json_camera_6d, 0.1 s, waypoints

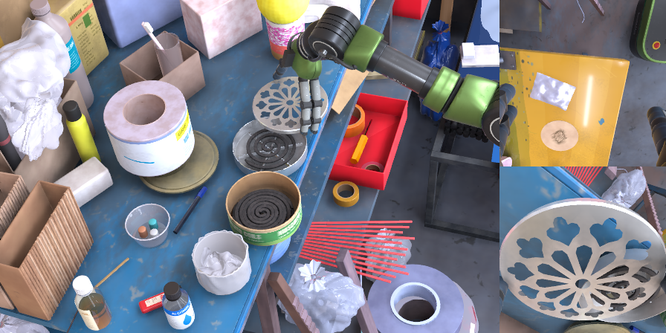R 87 -130 1678, -17 70 70, 36 70 -61, 126, tips 0 -83 140, 12 81 142, -12 82 142. L 201 584 1560, 11 64 76, 94 19 -30, 126, tips 0 75 145, 12 -74 147, -12 -74 147. Camera 2527, -11 -64 -76
{"right": {"position": [0.087, -0.130, 1.678], "rotation": [0.916, -0.147, 0.374, 0.363, 0.703, -0.612], "gripper": 0.126, "thumb": [0.000, -0.083, 0.140], "index": [0.012, 0.081, 0.142], "middle": [-0.012, 0.082, 0.142]}, "left": {"position": [0.201, 0.584, 1.560], "rotation": [0.336, -0.745, 0.576, 0.935, 0.192, -0.298], "gripper": 0.126, "thumb": [0.000, 0.075, 0.145], "index": [0.012, -0.074, 0.147], "middle": [-0.012, -0.074, 0.147]}}

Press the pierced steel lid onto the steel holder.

{"right": {"position": [0.065, -0.093, 1.651], "rotation": [0.893, -0.187, 0.409, 0.419, 0.680, -0.602], "gripper": 0.126, "thumb": [0.000, -0.063, 0.148], "index": [0.012, 0.067, 0.147], "middle": [-0.012, 0.066, 0.148]}, "left": {"position": [0.200, 0.584, 1.560], "rotation": [0.336, -0.745, 0.576, 0.935, 0.193, -0.297], "gripper": 0.126, "thumb": [0.000, 0.075, 0.145], "index": [0.012, -0.074, 0.147], "middle": [-0.012, -0.074, 0.147]}}
